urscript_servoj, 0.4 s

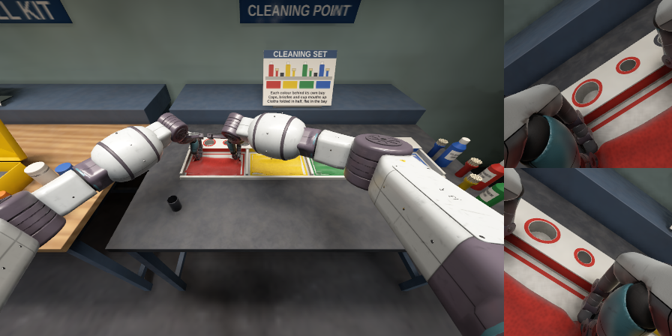R joints 96 14 -89 72 45 -67 68, 866 82 33, -8 0 -100, 100 -1 -8, 0, tips 21 55 150, 31 66 153, 6 67 153. L joints 79 41 -60 82 45 -64 37, 868 268 32, -8 0 -100, -100 0 8, 0, tips 23 -51 151, 30 -70 154, 6 -71 154. Torso joints 471. Base. Head 0 46. Camera 201 0 633, 70 0 -72, 0 -100 0
servoj([1.6837, 0.2496, -1.5482, 1.2643, 0.7770, -1.1714, 1.1809]) # right
rq_move(255) # right
set_thumb([0.021, 0.055, 0.150]) # right
set_index([0.031, 0.066, 0.153]) # right
set_middle([0.006, 0.067, 0.153]) # right
servoj([1.3726, 0.7230, -1.0427, 1.4257, 0.7887, -1.1182, 0.6483]) # left
rq_move(255) # left
set_thumb([0.023, -0.051, 0.151]) # left
set_index([0.030, -0.070, 0.154]) # left
set_middle([0.006, -0.071, 0.154]) # left
set_torso([0.471])
set_base([0.000, 0.000, 0.0000])
set_head([-0.0008, 0.7986])

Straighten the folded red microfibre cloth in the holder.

servoj([1.6829, 0.2493, -1.5485, 1.2591, 0.7684, -1.1639, 1.1814]) # right
set_thumb([0.023, 0.066, 0.146]) # right
set_index([0.029, 0.057, 0.149]) # right
set_middle([0.006, 0.065, 0.152]) # right
servoj([1.3681, 0.7224, -1.0418, 1.4308, 0.7716, -1.1050, 0.6586]) # left
set_thumb([0.024, -0.064, 0.146]) # left
set_index([0.030, -0.059, 0.149]) # left
set_middle([0.006, -0.066, 0.151]) # left
set_base([0.000, 0.000, -0.0001])
set_head([0.0009, 0.7986])
